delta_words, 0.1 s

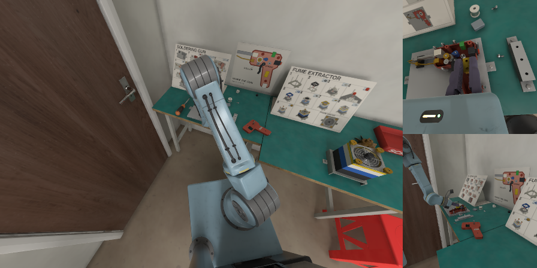R 113 620 621, 36 46 81, 91 0 -41, 13. Head -9 55. Camera 688, 0 82 57, 100 0 0

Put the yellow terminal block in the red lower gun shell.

R left 12 down 11 near 5 tipaway 0 close 12
